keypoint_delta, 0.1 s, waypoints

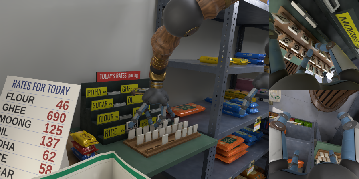R 604 256 927, 0 100 0, -98 0 -19, 195, tips 0 -110 179, 109 0 179, 0 109 179, -109 0 179. L 117 367 993, 0 100 0, -65 0 76, 15, tips 0 17 179, 146 0 158, 0 -17 179, -146 0 157. Base. Camera 436, 1 20 98, 100 -7 0

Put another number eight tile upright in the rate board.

R499500500500501501500500501 L500507501506501491493501506t500495500i501500500m500505500r500500500 B500500500
